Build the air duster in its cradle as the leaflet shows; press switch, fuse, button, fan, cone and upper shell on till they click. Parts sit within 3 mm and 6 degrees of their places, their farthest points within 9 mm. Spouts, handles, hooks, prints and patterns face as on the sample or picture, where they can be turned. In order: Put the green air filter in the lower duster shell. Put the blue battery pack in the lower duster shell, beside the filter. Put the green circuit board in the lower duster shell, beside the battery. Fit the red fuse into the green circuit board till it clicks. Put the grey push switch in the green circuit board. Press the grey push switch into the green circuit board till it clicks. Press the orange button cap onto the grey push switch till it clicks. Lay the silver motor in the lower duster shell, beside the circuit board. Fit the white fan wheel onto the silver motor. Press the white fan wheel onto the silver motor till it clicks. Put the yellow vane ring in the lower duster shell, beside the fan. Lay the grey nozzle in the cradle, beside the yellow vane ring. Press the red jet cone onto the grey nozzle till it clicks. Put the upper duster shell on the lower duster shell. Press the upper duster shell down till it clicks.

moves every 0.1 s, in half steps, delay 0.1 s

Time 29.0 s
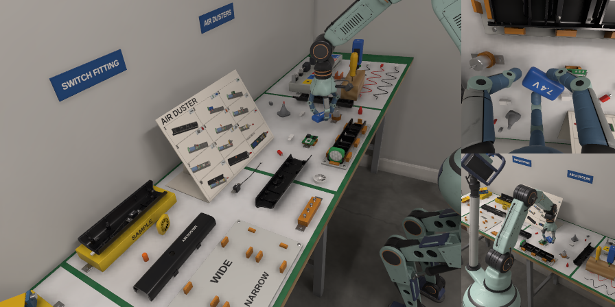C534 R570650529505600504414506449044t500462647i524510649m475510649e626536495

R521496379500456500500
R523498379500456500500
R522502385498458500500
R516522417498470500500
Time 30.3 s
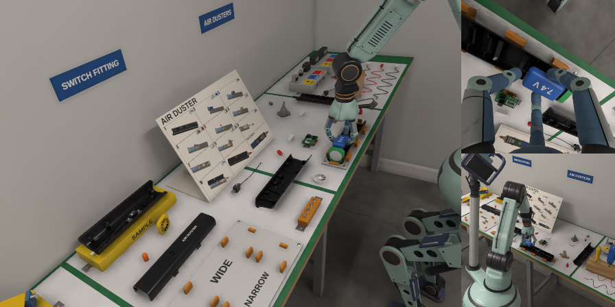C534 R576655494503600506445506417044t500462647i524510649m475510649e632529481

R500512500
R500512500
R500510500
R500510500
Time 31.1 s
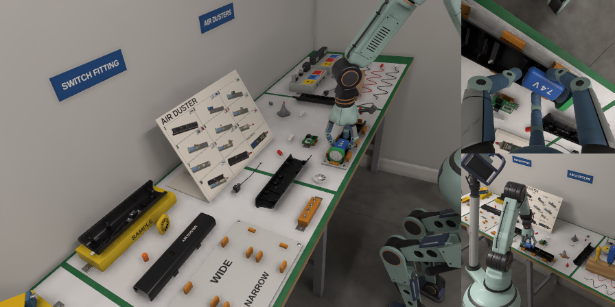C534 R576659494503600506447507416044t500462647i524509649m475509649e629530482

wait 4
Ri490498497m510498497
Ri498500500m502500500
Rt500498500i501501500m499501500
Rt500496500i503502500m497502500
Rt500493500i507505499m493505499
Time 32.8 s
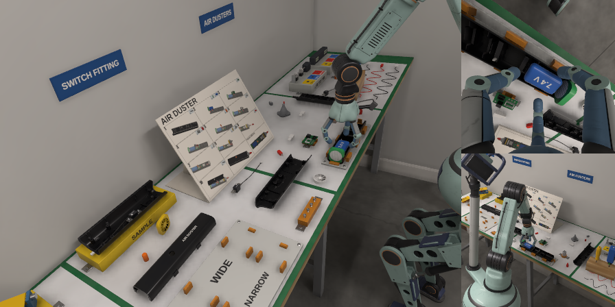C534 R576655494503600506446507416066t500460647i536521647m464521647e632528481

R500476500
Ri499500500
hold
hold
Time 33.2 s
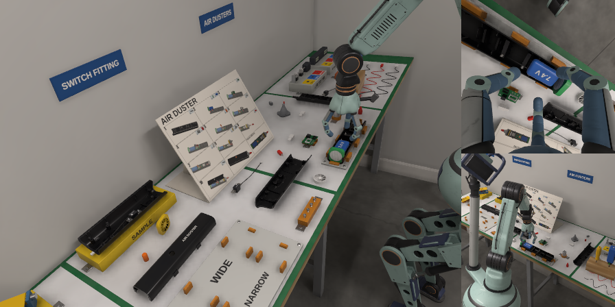C534 R576649494503600506447507416064t500460647i535520647m465520647e636526480

R482502525500514502500t500509500i493496500m508496500
R460504551498528504500t500512500i490494500m511494500
R441506574496540504500t500512500i490494500m511494500
R430506587496548506500t500512500i489494500m511493500
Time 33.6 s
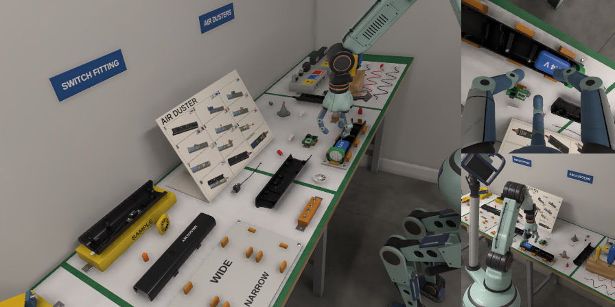C534 R571649501502600504435505424048t500469647i528516647m472516647e633528482

R427510591496552506500t500505499i494496498m506496498
R430516585498550506500t500518492i478487489m523487488
R450536557498534504500t500505498i494496497m507496497
R474552528500518502500t500517492i480489489m520488488
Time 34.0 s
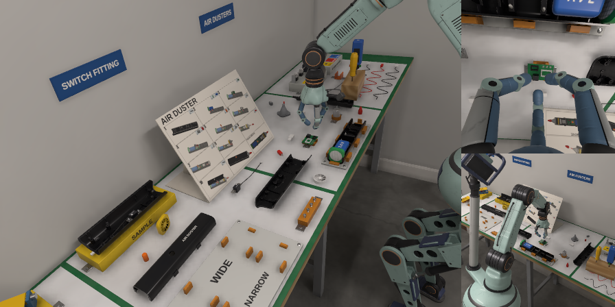C534 R556652519500600500412500452014t500484643i513508642m488507642e622537491

R491538509t500493505i508504506m491505506
R500514502t500504499i494497498m506497498
Rt500490505i511507507m488507507
Rm492505504
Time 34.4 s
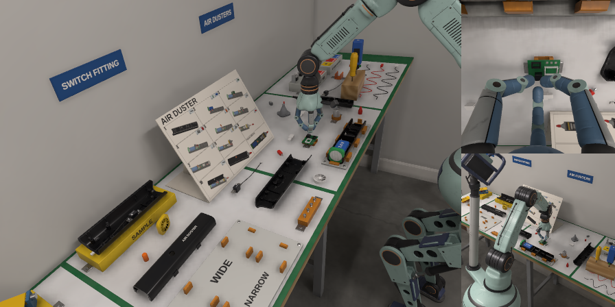C534 R554659521500600500410500456008t500486644i510506642m491505642e616543494

Rt500493503
R498508500
R496516500
R496524500
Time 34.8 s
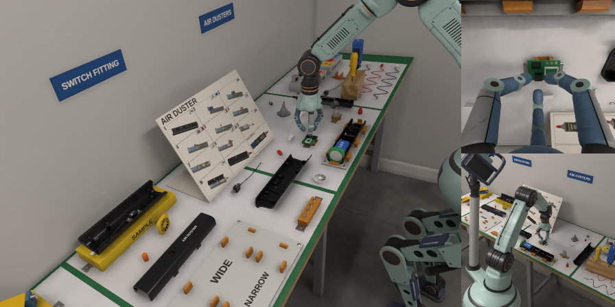C534 R554660521499600500410500456025t500479646i518510647m482510647e616543494

R498528500
R500522500
R500514500
hold
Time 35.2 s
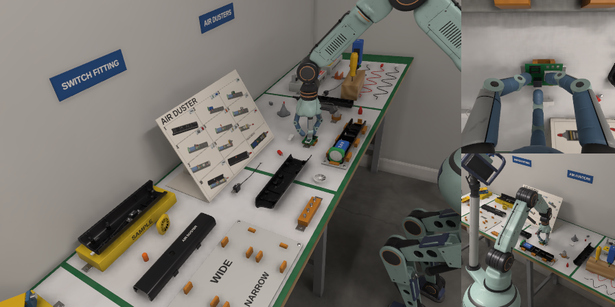C534 R553665521500600500410500456026t500479647i518511647m482510647e614545495

R500502500
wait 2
Rt500505500i496497500m504498500
hold
Rt500505500m504497500
Rt500499500i501501500m505497500
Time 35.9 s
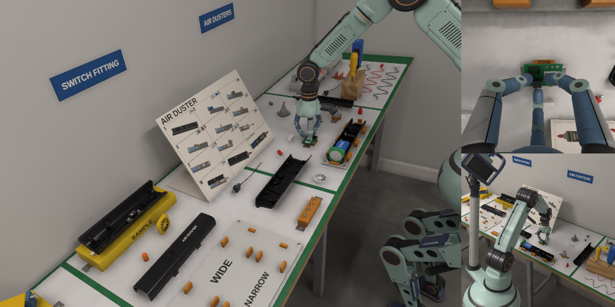C534 R553665521500600500410500456020t500482647i516509647m484509647e614546496

Rt500499500
Rm505497500
Ri501500500m505497500
Rt500503499i497498499m504498498
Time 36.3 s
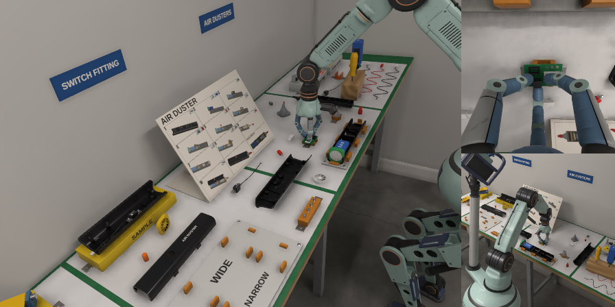C534 R553665521500600500410500456018t500482647i516510646m488507647e614546496

Rt500507497i491494496m508496495
Rt500511495i486492493m512493491
R500488498t500511495i486492493m513492491
R502462498
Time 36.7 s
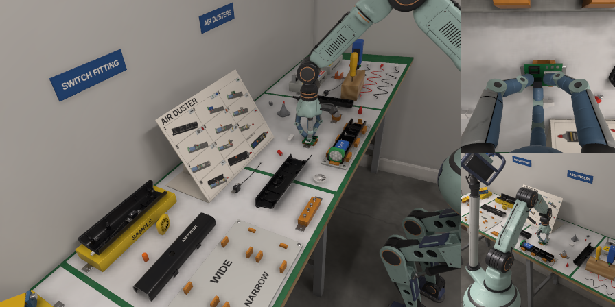C534 R553665521500600500410500456015t500484646i516509646m489506647e614546496

R517440493t500509496
R541428485498500500500
R568440477496500498500
R586468470496498498500
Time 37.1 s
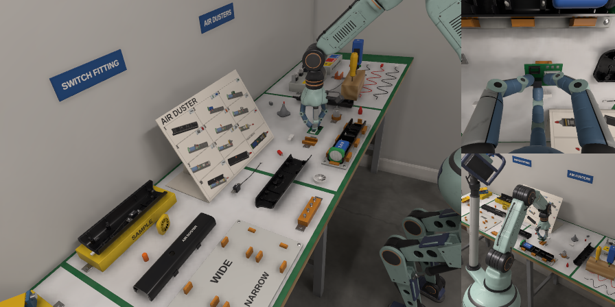C534 R559652519499600500410499456015t500484646i516509646m489506647e621539493

R595490465496498498500
R597500463494498498500
R583514468
R549536482
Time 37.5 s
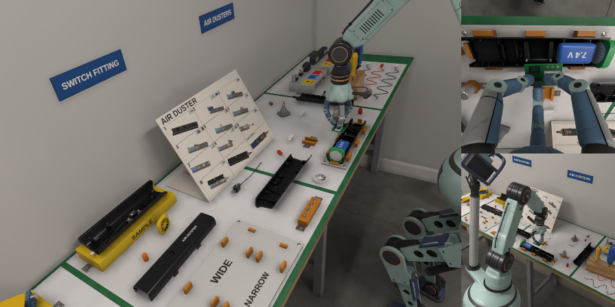C534 R577650512500600497411499455015t500484646i516509646m489506647e635529488

R521540491498498498500
R504522498
R502504500
hold
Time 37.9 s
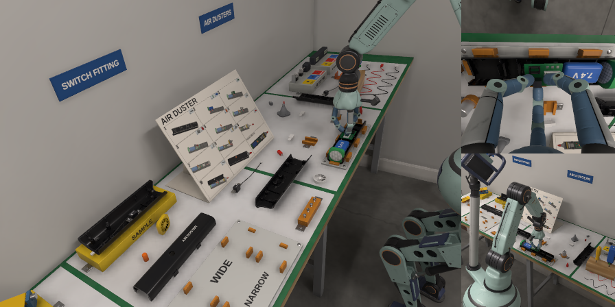C534 R584656509501600496411499454015t500484646i516509646m489506647e635529488

Ri486492492m514493492
R498502500500502500500
R498508502502504500500
R500510502
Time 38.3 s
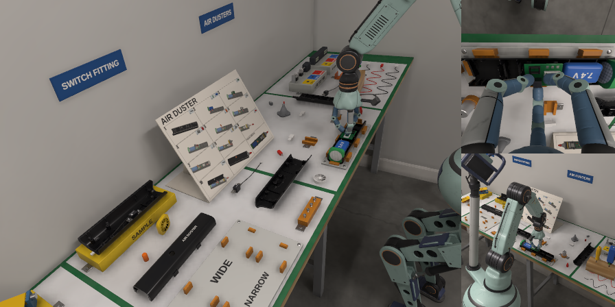C534 R584656509501600496411499455015t500484646i516509646m489506647e635529488

R500510502
R500512500
R500512500
R500512500
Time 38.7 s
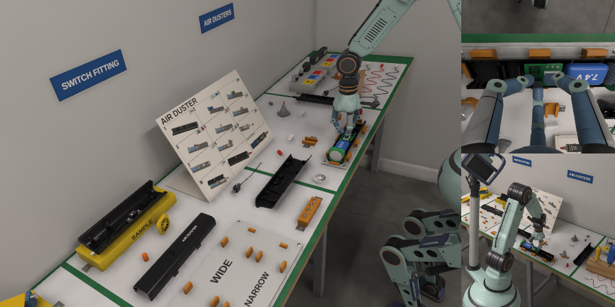C534 R584659510501600497410499456015t500484646i515509646m489506647e634530489

R500512500
R500510500
R502500500
R502498498
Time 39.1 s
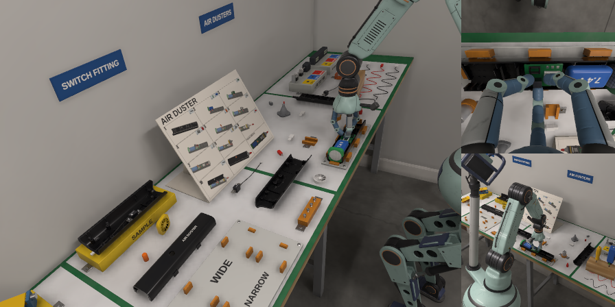C534 R583660510500600497410499456015t500484646i515509646m489506647e633530489

hold
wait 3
Ri487492493m513493492
Rt500505498i492495496m507496495
Rt500499500i498498499m499501499
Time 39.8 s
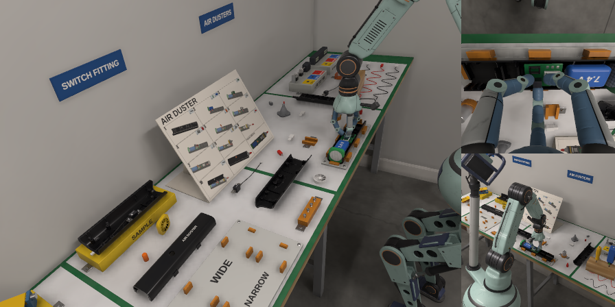C534 R584660510501600497410499456015t500484646i515509646m489506647e633530489

Rt500496501i502500500m494504500
Rt500496501m493505501
Rt500496501i503501501m492505501
R500496500t500499500i501501500m493504501
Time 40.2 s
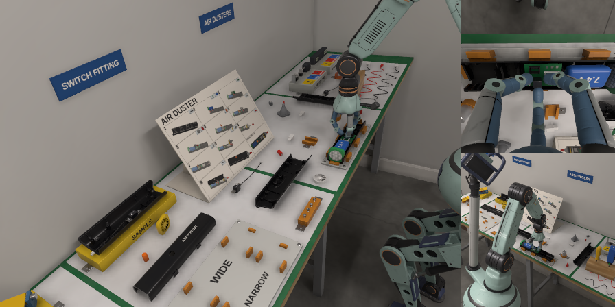C534 R584660510501600497410499456020t500481647i516509646m486508646e633530489

R500480500
R500464502m495502501
R500454500m500500501
R500456500m502499500
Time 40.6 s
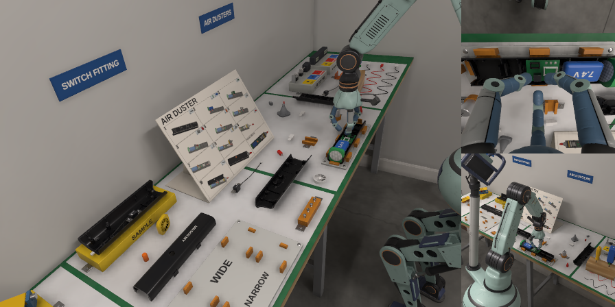C534 R584656510501600497410499456026t500480647i517510646m480512647e636529488

R500476500500500498500
hold
hold
Rm501499500
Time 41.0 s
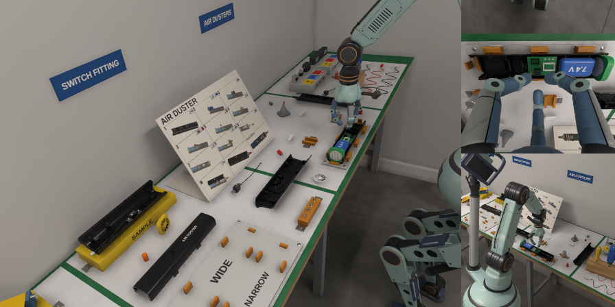C534 R584650510501600497410500455025t500480647i517510646m482511647e639527486

R500498500t500499500i501501500m500499500
R494482506500502500500m499500500
R485458513500506500500m500501500
R463458533502514500500m500501500
R434474559502522500500
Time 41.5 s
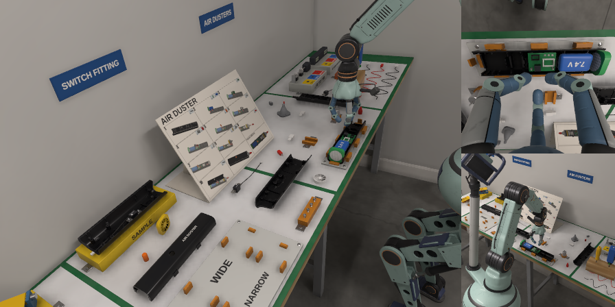C534 R583647511501600497410500457026t500479647i518511646m482510647e640526485

R414492574502526500500
R412500578502528500500
R425500569502526500500
R440500554502522502500
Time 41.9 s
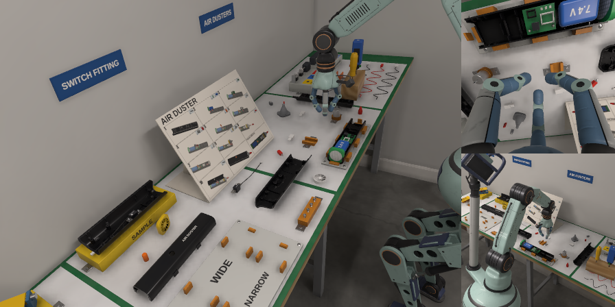C534 R568642524501600498404501472026t500479647i518511646m482511647e630533492

R461502535502514502500
hold
hold
hold
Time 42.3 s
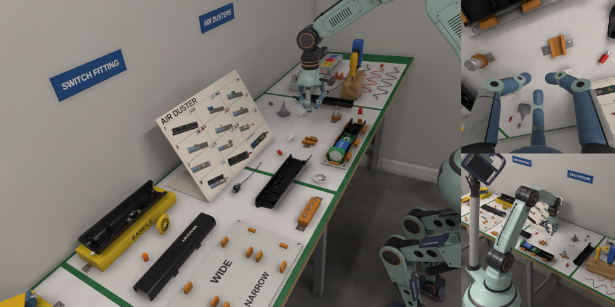C534 R557642534501600498401500485026t500479647i518511646m482511647e623539497

hold
B501498500
B504493500
B508486500
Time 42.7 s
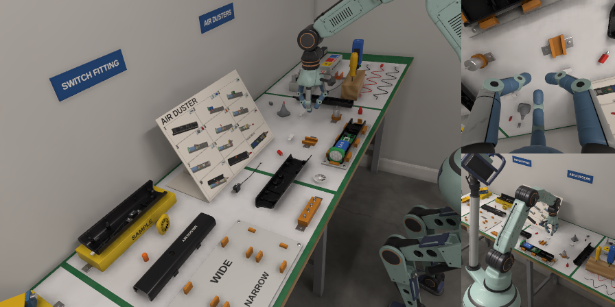C534 R558642534500600498401500485026t500479647i518511646m482511647e623539497

B512479500
R502500504500500500500 B516474500
B518470500
B520467500
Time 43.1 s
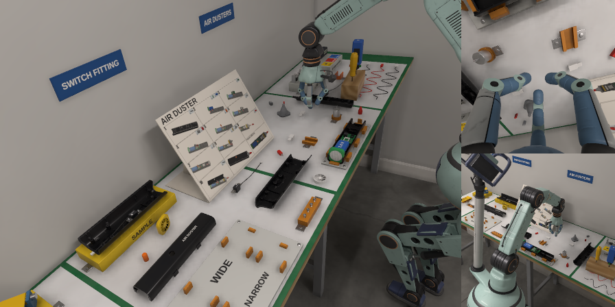C534 R560642541500600499401500485026t500479647i518511646m482511647e626538506

B520466500
R500500500 B521465500
B520466500
B518469500
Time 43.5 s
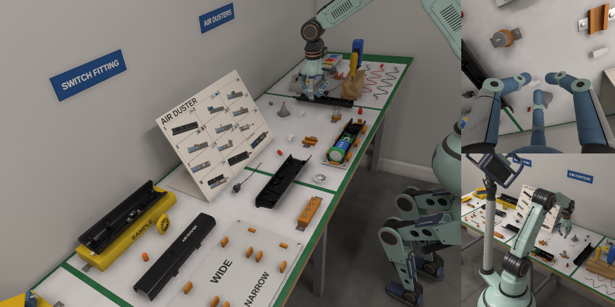C534 R565642559500600499401500485026t500479647i518511646m482511647e631538522

B516473500
B513478500
B510484500
B506490500
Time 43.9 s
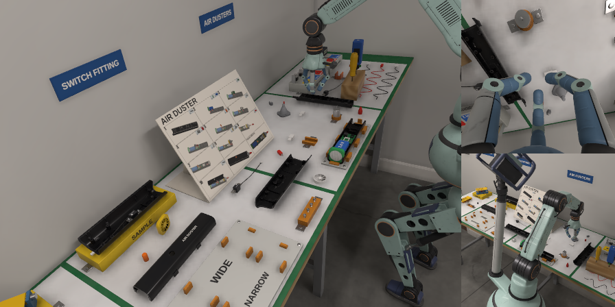C534 R569642572500600499401500485026t500479647i518511646m482511647e635538536

hold
hold
hold
hold
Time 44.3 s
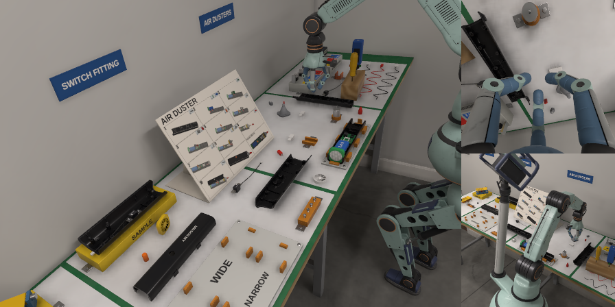C534 R570642576500600499401500485026t500479647i518511646m482511647e636538538

hold
R481500519500508500500
R457500537500516500500
R438502556502522500500
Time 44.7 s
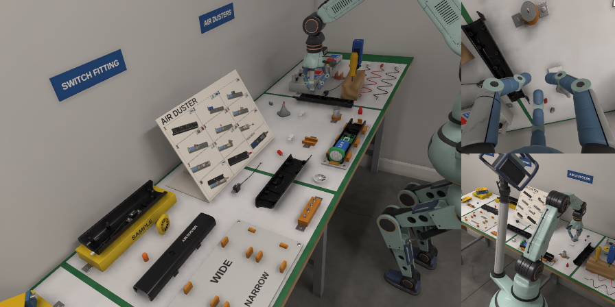C534 R568642577500600499401500487026t500479647i518511646m482511647e634540539

R427502565502526500500
R423510567502526502500
R425524567504526502500
R438550558504522502500
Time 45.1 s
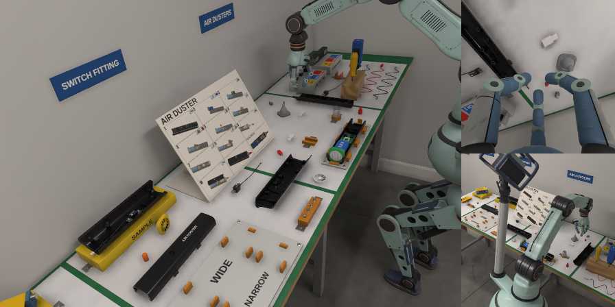C534 R554643590500600499400500505026t500479647i518511646m482511647e623553547

R455572541502516502500
R474574522502510502500
R489564509
R498536502
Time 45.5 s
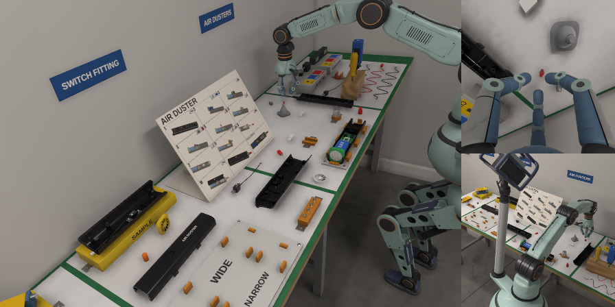C534 R544654599500600500402500517026t500479647i518511646m482511647e614572553

R500512500
hold
hold
R500510502500496500500
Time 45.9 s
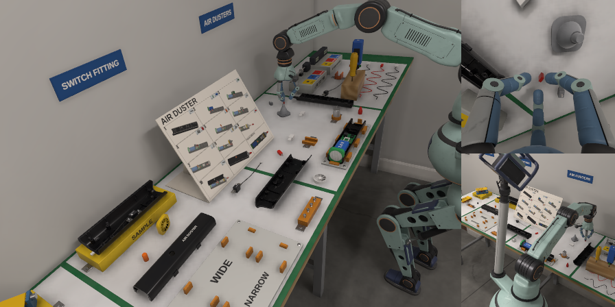C534 R543660600499600501402499518026t500479647i518511646m482511647e613574553

R502518504500494500500
R502524504500494500500
R502526500
R500522500500500500500
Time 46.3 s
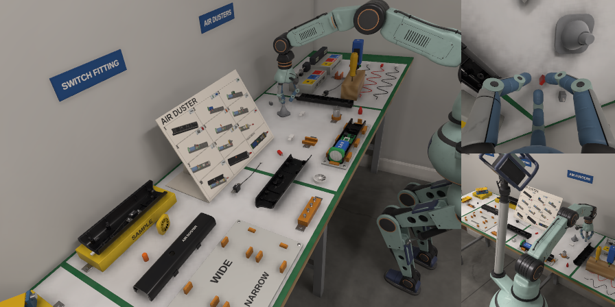C534 R543664600499600501401499515026t500479647i518511646m482511647e613575554

R500514500
hold
hold
hold
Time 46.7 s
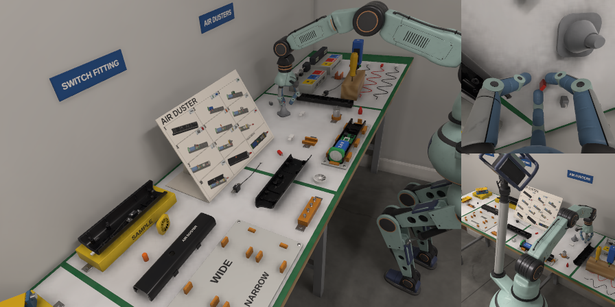C534 R544667600499600501401499515026t500479647i518511646m482511647e612577554

Ri494496501m506496501
hold
Ri494496501m506496501
Ri492495499m509495498
Ri491495498m510495497
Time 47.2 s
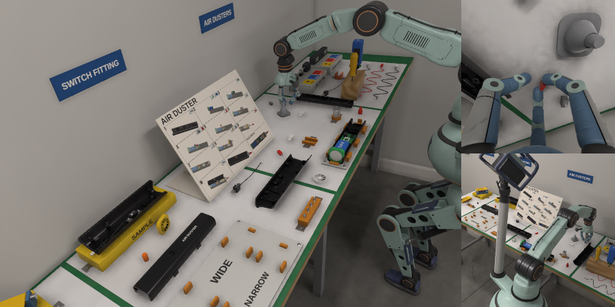C534 R543667600499600501401499515019t500479647i513508648m487508648e612577554

Ri490495497m511494496
Ri489496496m510496496
Ri489498496m510498496
hold
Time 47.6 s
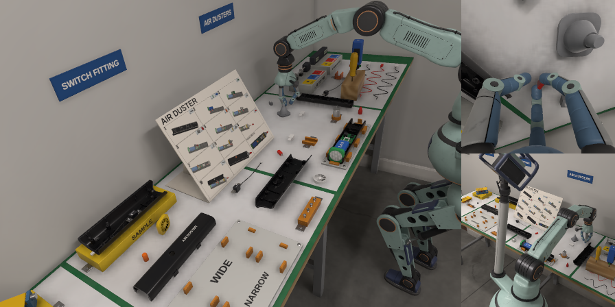C534 R543667600499600501401499515014t500479647i512504648m489503648e612577554

hold
R500470498
R505440490500502500500
R517422465500504500500
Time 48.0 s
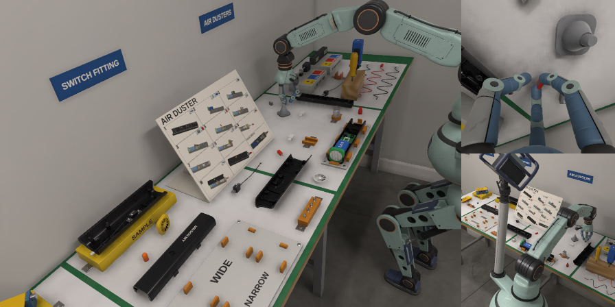C534 R543662600499600501401499515014t500479647i512504648m488503648e613575554

R531426438500508500500
R542448415500512500500
R551476399498514500500
R552494393498514498500
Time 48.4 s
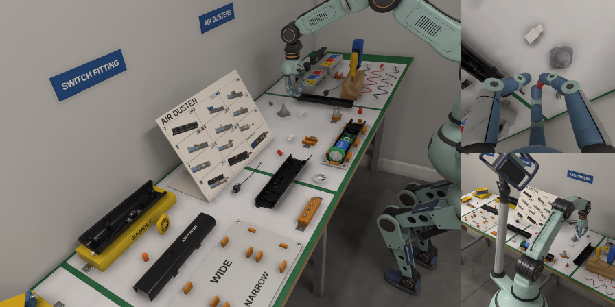C534 R551650585499600501402498522014t500479647i512504648m488503648e620557546

R554498392498514498500
R554500392498514500500
R554498392498514500500
R554498392498516498500
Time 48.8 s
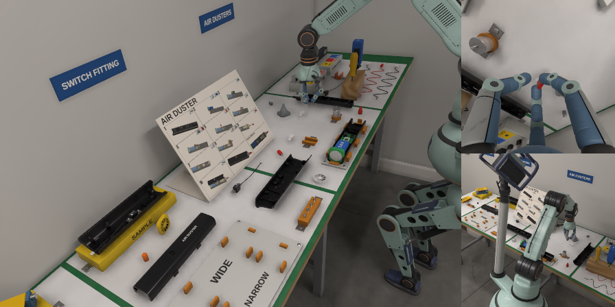C534 R562650562498600501405498532014t500479647i512503648m488503648e629542535

R554498394498514498500
R556500394498514500500
R556498392498514500500
R554498394498514500500
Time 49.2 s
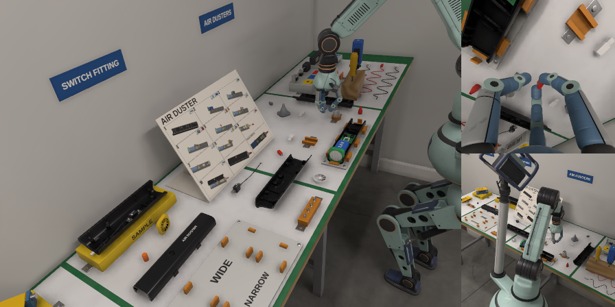C534 R572649541499600501409498541014t500479647i512503648m488503648e639532526

R554498396498514500500
R556498394498516498500
R554502398498514498500
R538522425498510500500
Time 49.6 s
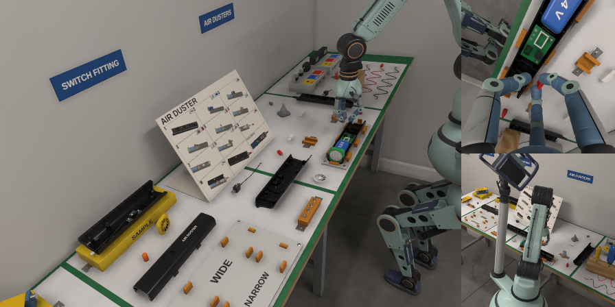C534 R586649515499600501415499552014t500479647i512503648m488503648e647526519

R521538457498506500500
R507530482
hold
hold
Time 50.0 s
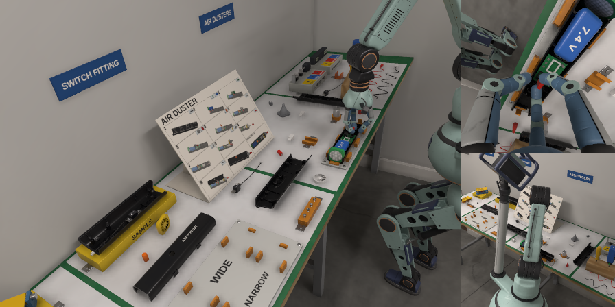C534 R590655507499600501417499556014t500479647i512503648m488503648e646526516

hold
R500502500
R500504500498500498500
R498504502493500487500
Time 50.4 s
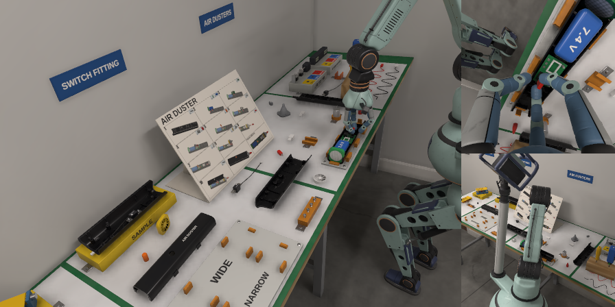C534 R590655507499600500417499555014t500479647i512503648m488503648e646526516

R496502504486500477500
R494500504482500473500
R494500504482500473500
R496502504482500473500
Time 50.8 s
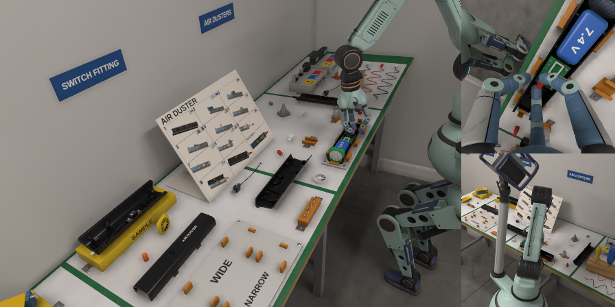C534 R590655507513599491418515555014t500479647i512503648m488503648e640530517

R496502502484500475500
R498500502489500485500
hold
hold
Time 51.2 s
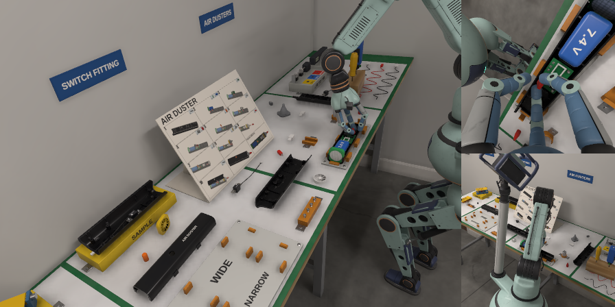C534 R589655507529594480422535552014t500479647i512503648m488503648e632535520

hold
R500502498
R500504498502500500500
R502508500
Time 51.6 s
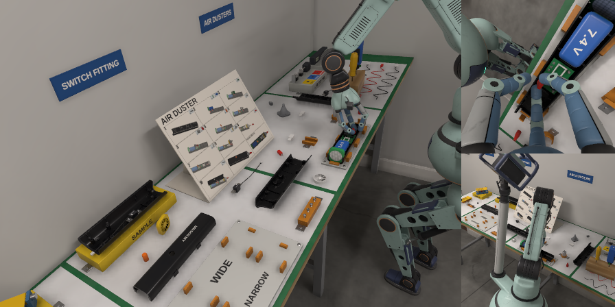C534 R589655507529594480422535552014t500479647i512503648m488503648e632535520

R502510500
R500512500
R500512500
R500512500
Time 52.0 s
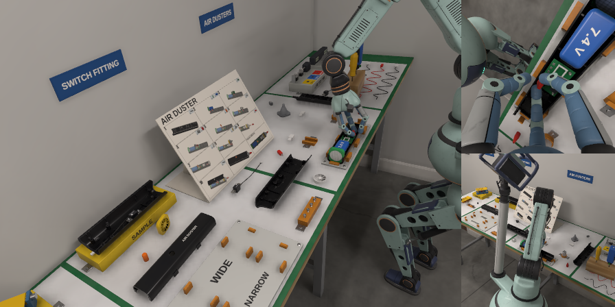C534 R589658507529594480422535552014t500479647i512503648m488503648e631536520

R500512500
R500510500
hold
hold
